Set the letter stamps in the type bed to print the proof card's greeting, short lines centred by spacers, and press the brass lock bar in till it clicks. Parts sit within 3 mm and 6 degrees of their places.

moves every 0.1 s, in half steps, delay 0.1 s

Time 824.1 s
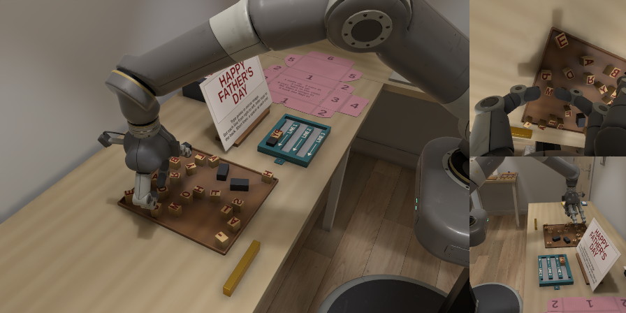C539 R457657412501600506522494597023t500476658i530624657m500522660r470624657e540543382

R489548503
R494542500
R496526501
R497512501t500504500m500495500
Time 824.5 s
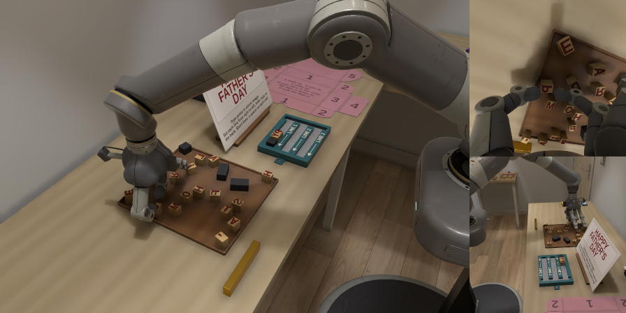C539 R455665412502600506523494597023t500476658i530624657m500522660r470624657e537548382

R500504500t500505500
Rt500505500m500495500
R502500501t500499499m500499499
Rt500500499i500497503m500496498r500497503
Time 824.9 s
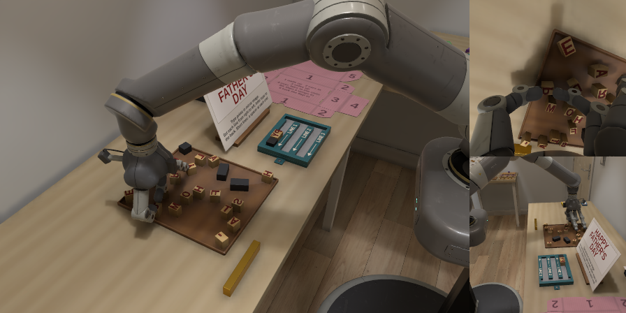C539 R455666412501600506523494597017t500479658i530624657m500519661r470624657e536549382

Ri500495505r500493506
Rt500502499i500493506r500493506
Ri500492506r500494505
Ri500492506r500494504
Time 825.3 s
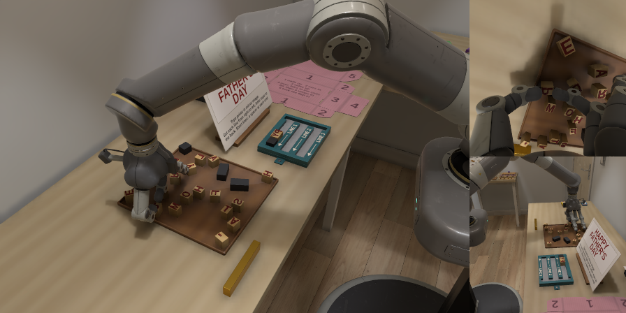C539 R455666412501600506523494597017t500478658i530617663m500518660r470618663e536549382

R500498500i500492506
R500484500i500492505r500496503
R500466500i500495503m500496498r500494504
R502448501i500497502r500494504
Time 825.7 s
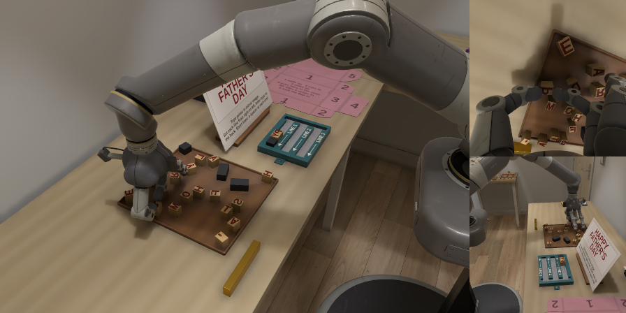C539 R455662412501600506523494597017t500478658i530608669m500518660r470612667e537547382

R505438504500504500500i500498501r500497502
R523444514500512500500r500497501
R545460529503524499500
R572480550505540497500
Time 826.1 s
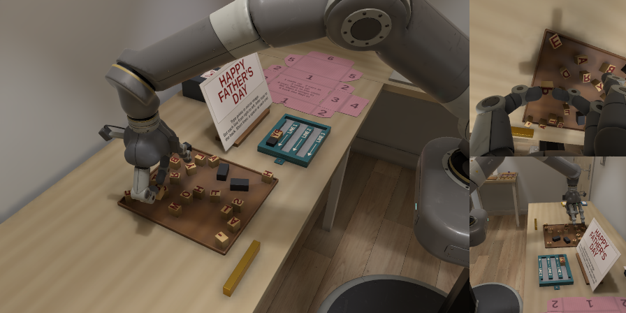C539 R460651416501600506532493594017t500478658i530606671m500518660r470606670e543539382

R592494567506552495500
R604500577504558495500
R604500581504562495500
R601500585504562493500
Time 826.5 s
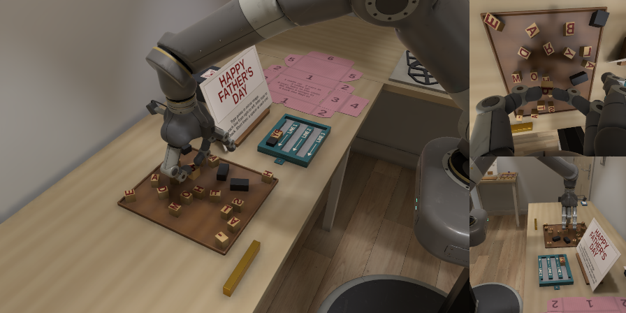C539 R482650432507599508569490572017t500478658i530606671m500518660r470606670e550531382

R599500586504562493500
R594500589504562493500
R591500590504562493500
R587502590502560492500
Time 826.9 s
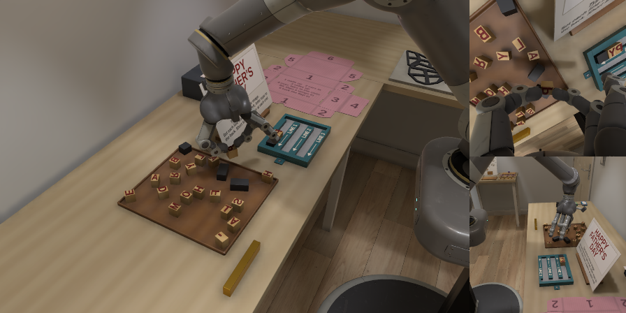C539 R503650451514599505594485532017t500478658i530606671m500518660r470606670e551530387

R584502594501560492500
R580504597501562492500
R577508596501560492500
R571514594501558492500
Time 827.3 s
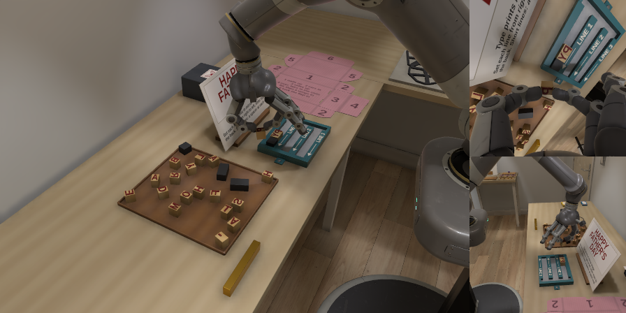C539 R519651469520598498598480491017t500478658i530606671m500518660r470606670e547532395

R564520588498556493500
R551522571499544496500
R534522551501528498500
R517516524501514498500
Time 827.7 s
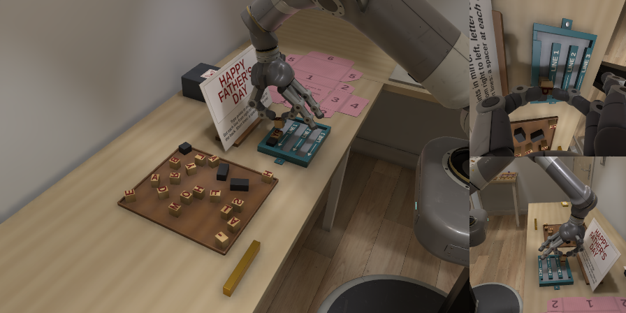C539 R533656488522597488586475455017t500478658i530606671m500518660r470606670e541542412

R504510508
R500506500
R500502500500500500500
hold
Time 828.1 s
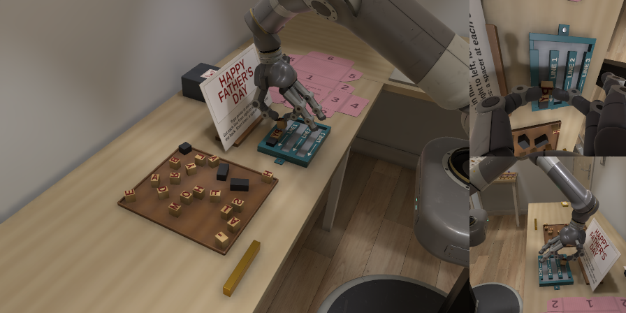C539 R533657489522597488584475453017t500478658i530606671m500518660r470606670e540544413

hold
hold
R498506499501500503500
R498514499
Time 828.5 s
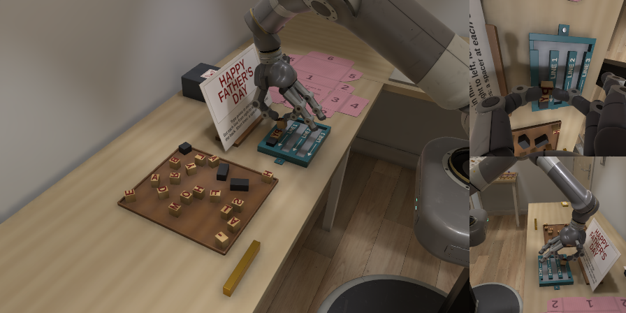C539 R533657489522597488584475452017t500478658i530606671m500518660r470606670e540544413

R500516500501500503500
R500514500
R499512502
R497508501
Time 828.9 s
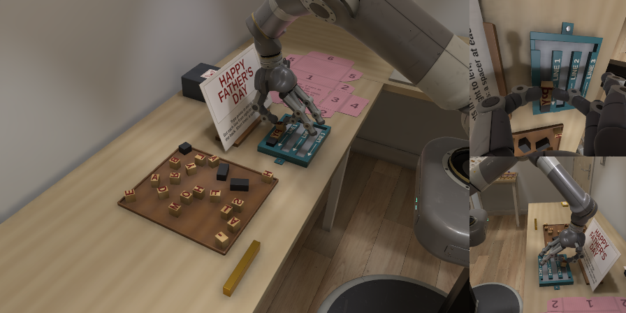C539 R533661489520597489585477452017t500478658i530606671m500518660r470606670e540545413

R497504501
R497502501501500503500
R500502500505500506500
R503502499505500510500
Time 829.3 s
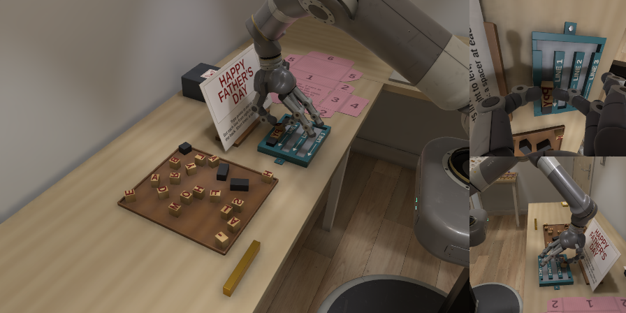C539 R533662489518598490585479452017t500478658i530606671m500518660r470606670e540545413

R505502497507500513500
R505504497507500513500
R504506495507500511500
R502506494507500511500
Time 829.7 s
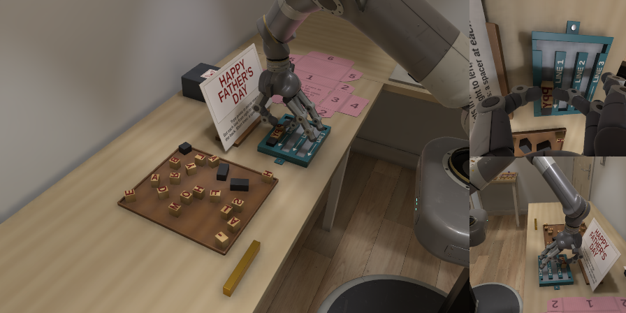C539 R533663488509599495587489451017t500478658i530606671m500518660r470606670e542540411

R504506495507500511500
R502504494506500508500
R499502496
R499502497
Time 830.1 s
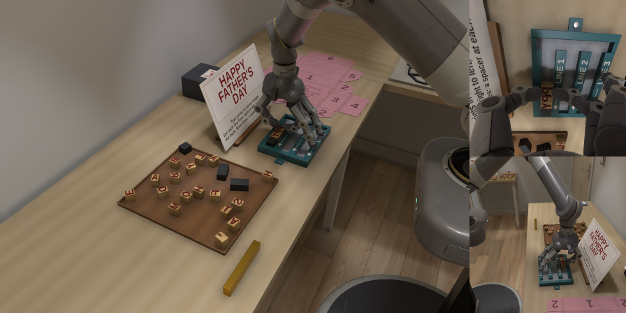C539 R533664488503600499587496451017t500478658i530606671m500518660r470606670e544537409

hold
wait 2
Rm500498499
R500498500t500499500m500499500
R500498500499500502500t500498500m500502500
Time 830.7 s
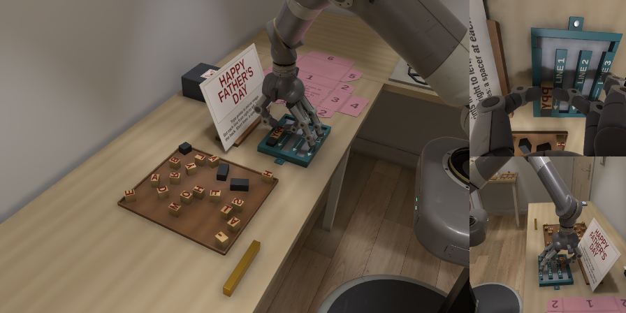C539 R533664487503600499587496451017t500478658i530606671m500518660r470606670e544538409

R500498500t500497500m500503500
R502488501t500498500i500503498m500504500r500503498
R500474500i500511493r500511493
R497458491500496500500i500513491r500512492
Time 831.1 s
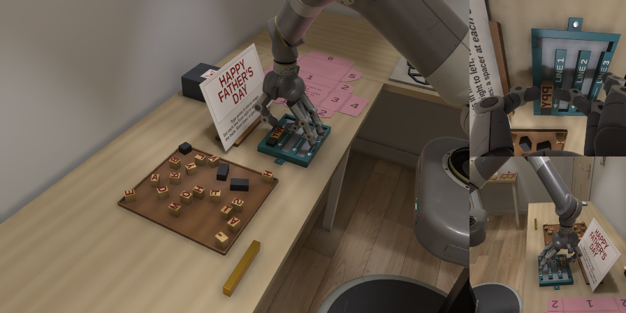C539 R533661488503600498587497451022t500476658i530609668m500521660r470609668e546536409

R492450479500490500500i500512491r500511492
R483454448500478500500i500509493r500509493
R472466418501464498500i500506495r500507495
R462480394501452498500i500504497
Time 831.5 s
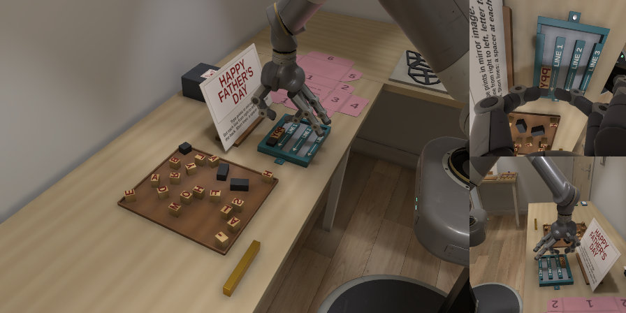C539 R530652476503600499594497467023t500475658i530623659m500522660r470623658e553527399

R457494379500446500500r500502499
R455500372498442499500
R455500372498442499500
R455500372500444500500r500501499
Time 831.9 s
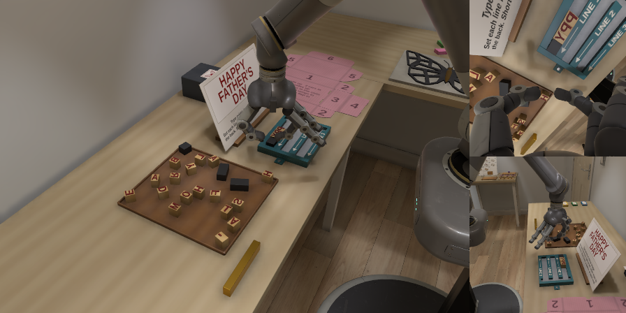C539 R521651452503600500600497504023t500475658i530625657m500522660r470624658e560522388

R457500371500444500500
R456500373498442499500
R456500375498442499500
R457502379498444499500
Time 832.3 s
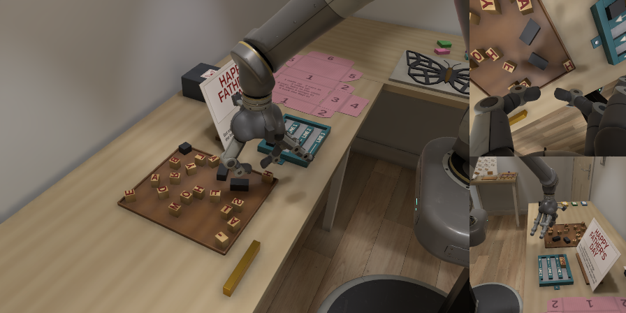C539 R511651424503600502588497547023t500475658i530625657m500522660r470623658e568518378

R459502384497448501500
R466504407499460502500
R478504436500474500500
R489502467498486499500
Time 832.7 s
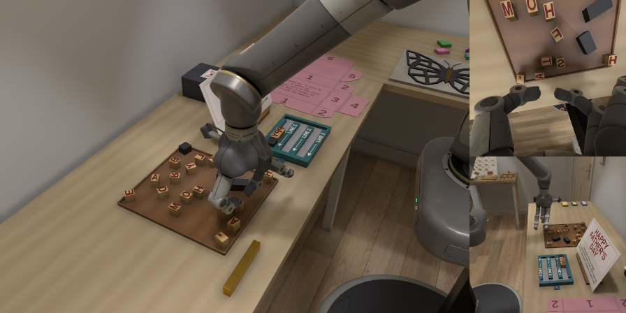C539 R503652400502600503565496576023t500475658i530625657m500522660r470623658e571518370

R497502491
hold
hold
hold
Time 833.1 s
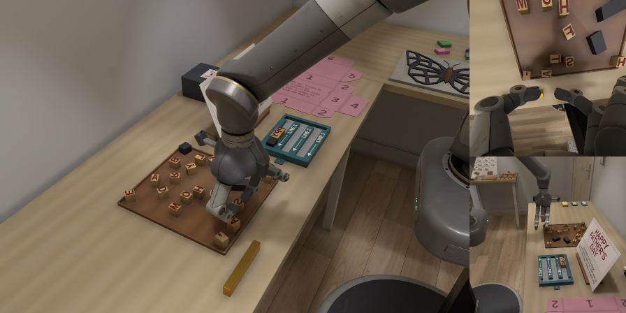C539 R502652399502600502564497577023t500475658i530625657m500522660r470623658e570518370

hold
hold
R497510503
R494522506
R489536509
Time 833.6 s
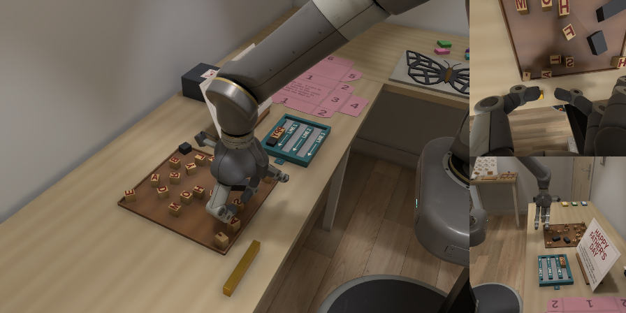C539 R502654399502600502564497577023t500475658i530625657m500522660r470623658e568519370

R487544508
R491548508
R496542505
R497526501
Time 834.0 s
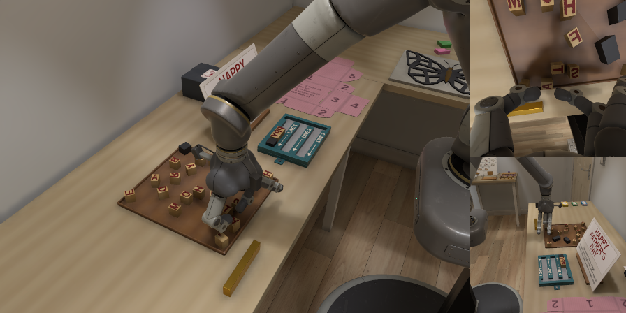C539 R500664401502600502564497577023t500475658i530625657m500522660r470623658e561525369

R497512501t500504500m500496500
R500504500t500505500m500495500
Rt500505500
R503500499t500504500m500495500
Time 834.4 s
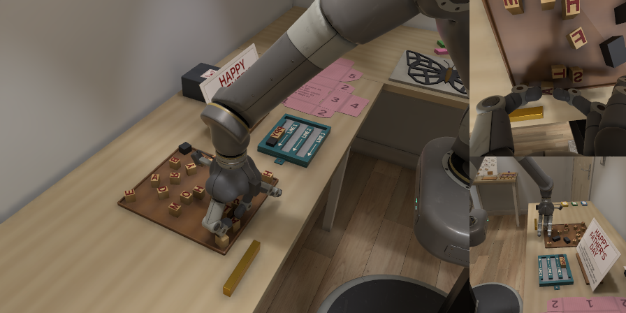C539 R499666401502600502564497577017t500479658i530625657m500519660r470623658e560526369

Rt500500499m500498499r500501499
Rt500501499i500496503m500496498r500498502
Rt500501498i500493506r500495504
Rt500502499i500493506m500495498r500494505
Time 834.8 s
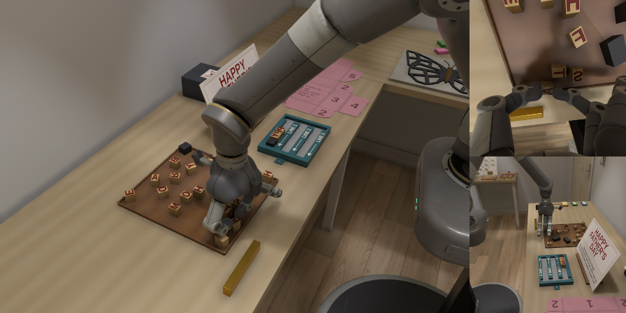C539 R500666401502600502564497577016t500478658i530621660m500518660r470620661e560526369

Ri500492506r500495504
R500498500t500503499r500498502
R500484500i500496503
R500468500i500495503
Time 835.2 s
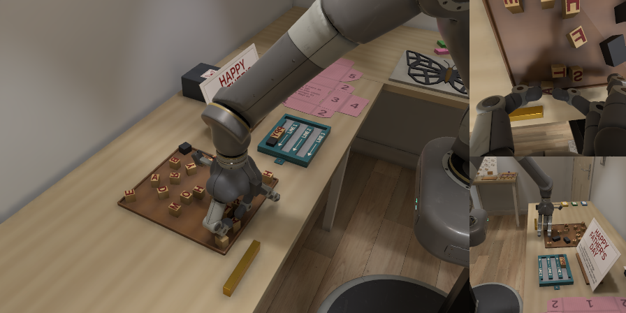C539 R500665401502600502564497577016t500478658i530613666m500518660r470614666e560526369

R501450503
R502440507500502500500r500499500
R509446524503510499500i500496502r500499501
R518460548503520497500r500498502
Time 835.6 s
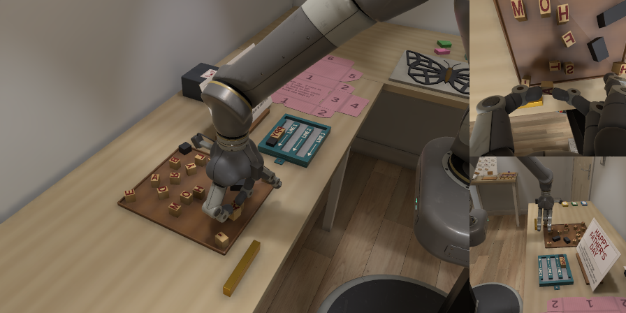C539 R501653403502600503566497575016t500478658i530608669m500518660r470613666e568520371

R530480577504534495500r500496502
R538492604504546495500i500499501r500499500
R545500617504550493500r500499500
R547500622504552493500r500496502
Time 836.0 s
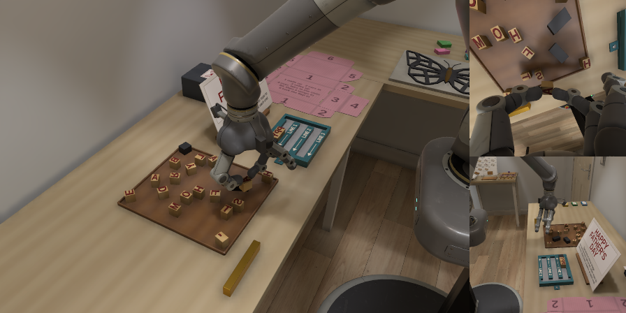C539 R509650424507600504586492550016t500478658i530606671m500518660r470611667e566520375

R547500624502554492500
R547500624502554492500
R547502624503552490500
R547502622503552490500
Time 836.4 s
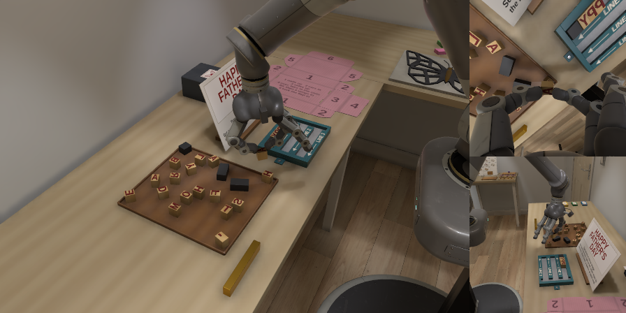C539 R519650452514599501598486511016t500478658i530606671m500518660r470606670e556525385

R547504624501552492500
R547508624501552492500
R547514622500552494500
R544518613500548494500
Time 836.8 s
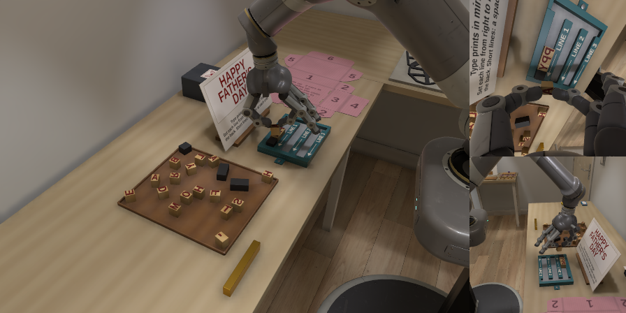C539 R530652479520598494593480471016t500478658i530606671m500518660r470606670e545536402

R535522589499536496500
R523522560499524497500
R512516529501512498500
R503510509502504501500
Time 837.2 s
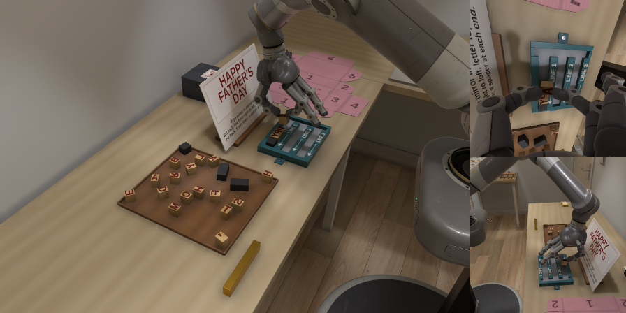C539 R535656493521597488585476453016t500478658i530606671m500518660r470606670e540544415

hold
hold
R500500500500500500500
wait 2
R500506500
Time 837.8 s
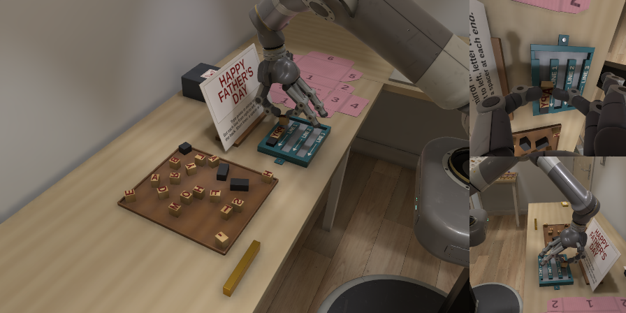C539 R535657493520597489585477452016t500478658i530606671m500518660r470606670e540545415

R500514500
R502518501
R502516501
R500512500
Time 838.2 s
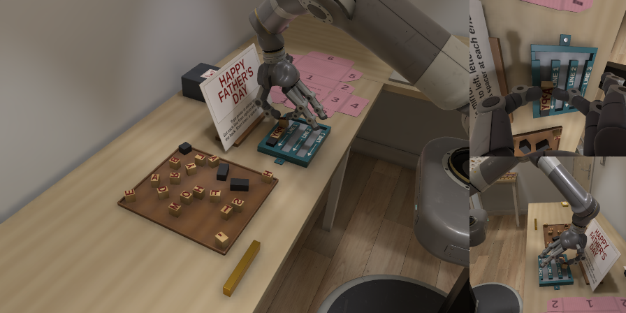C539 R536660493520597489585477452016t500478658i530606671m500518660r470606670e539546416

R498508499
R498504499501500503500
R498502499
R500500500505500506500
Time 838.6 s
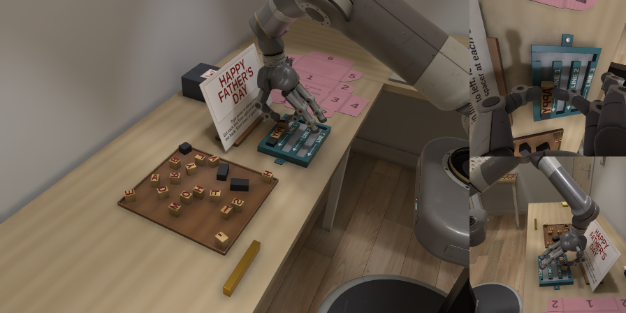C539 R535662493519598489585478452016t500478658i530606671m500518660r470606670e539547416

R503502499505500510500
R503502497507500513500
R505504497507500513500
R503506497507500513500
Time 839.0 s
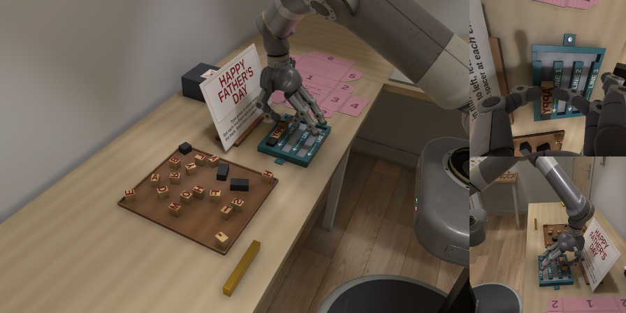C539 R535662493512599493586486451016t500478658i530605671m500518660r470606670e541543414

R504508495507500513500
R502506494507500511500
R502504494506500508500
hold
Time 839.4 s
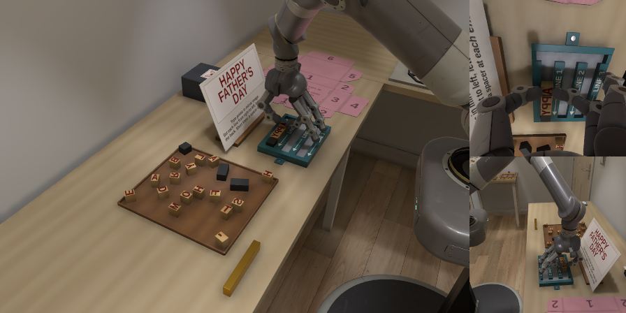C539 R536664492503600498587496451016t500478658i530605671m500518660r470606670e544539412

R499502497
hold
hold
hold
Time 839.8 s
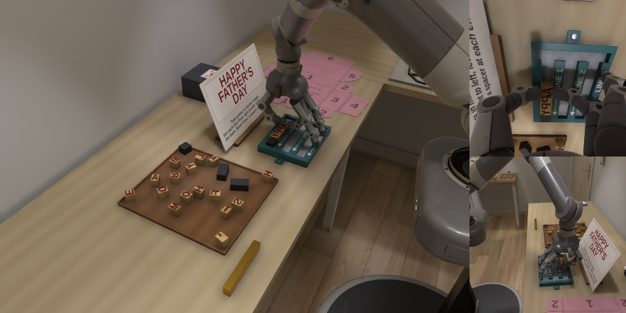C539 R536664492502600499587497451016t500478658i530605671m500518660r470606670e544539412

Rt500502499m500497499
R500498500t500501500m500499500
Rt500499500m500501500
R500496500t500497500m500502500
R500488500t500496500m500504500
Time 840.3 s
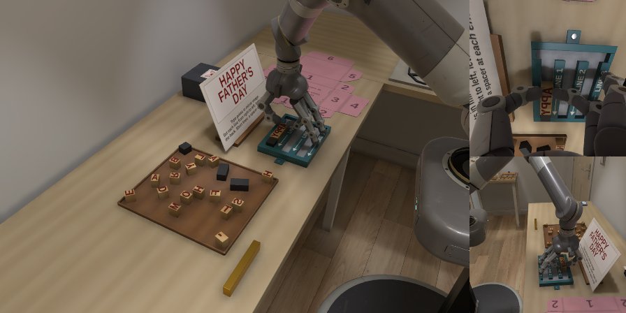C539 R536664492502600499587497451016t500478658i530605671m500518661r470606670e544538412

R500476500t500498500i500509494r500508495
R498460493i500514491r500512492
R495448482i500515489r500513491
R485452453i500510492r500511492
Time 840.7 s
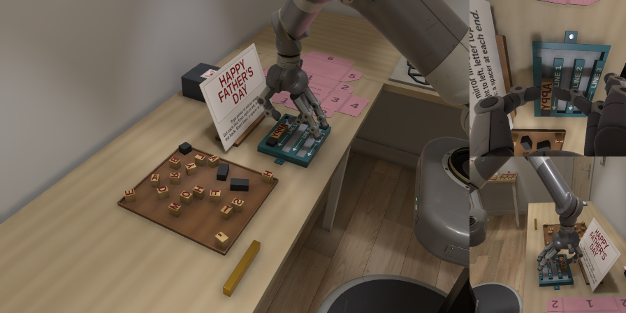C539 R536659491502600499587497451023t500475658i530613666m500521661r470613666e546536410

R477466426499502497500i500506495r500507494
R468484402i500504497
R464496390499500497500r500502498
R463500385497500497500
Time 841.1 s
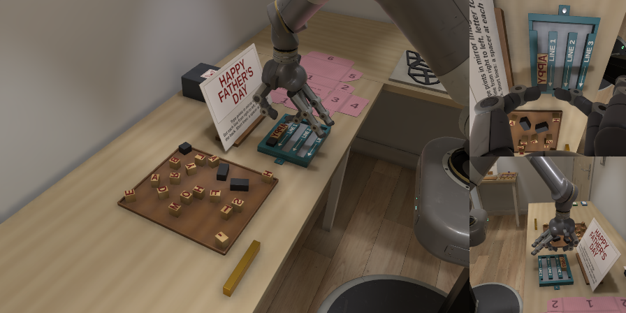C539 R531651476503600499587497450023t500475658i530624658m500522661r470623658e550529396

R464502383
R466504389i500501499
R468504395499500497500
R474504418
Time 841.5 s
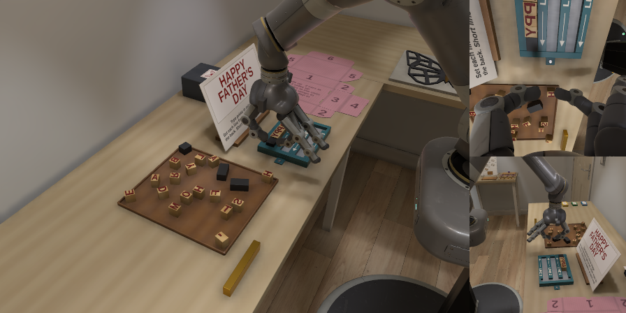C539 R522651448504600498587495450023t500475658i530623658m500522661r470625657e556527374

R482504444i500502498
R492504472
R497502491
hold
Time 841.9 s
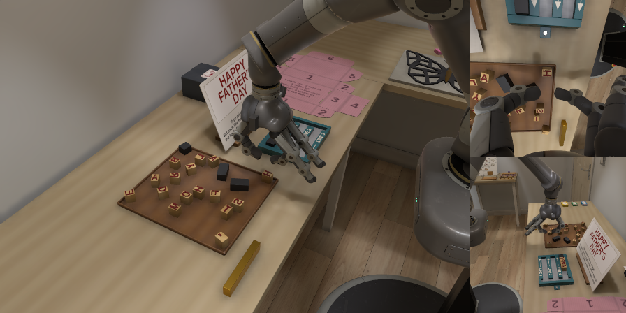C539 R519652437505600498586494450023t500475658i530623659m500522661r470625657e558527369

R500500500498500499500i500503497
hold
hold
hold
